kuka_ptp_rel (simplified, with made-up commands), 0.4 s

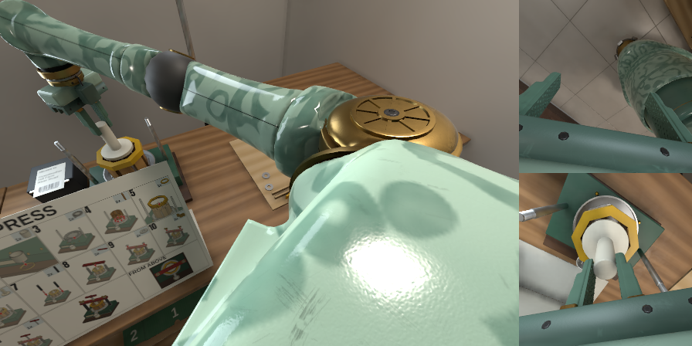R joints 88 16 -53 33 102 -127 47, 644 -271 1067, -1 0 -100, 16 -99 0, 27. L joints -36 64 -17 131 52 -78 71, 154 337 781, -1 0 -100, 0 -100 0, 110. Torso joints 376. Base. Head -63 51. Camera 88 -68 1407, 29 -57 -77, -89 -46 0

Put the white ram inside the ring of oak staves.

R: PTP_REL {A1 -0.75, A2 -0.03, A3 -0.06, A4 -0.04, A5 -0.92, A6 1.28, A7 -0.82}
R: GRIP(16.8)
